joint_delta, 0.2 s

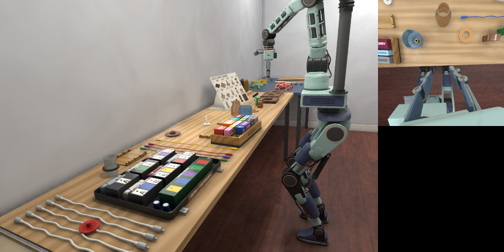R joints 95 -18 68 130 20 59 -51, 326 -90 1029, 0 1 -100, 21 -98 -1, 52. Torso joints 344. Base. Camera -2 1692 1235, 45 -85 -28, -89 -45 -7

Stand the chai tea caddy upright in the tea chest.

R578643588463336458441500
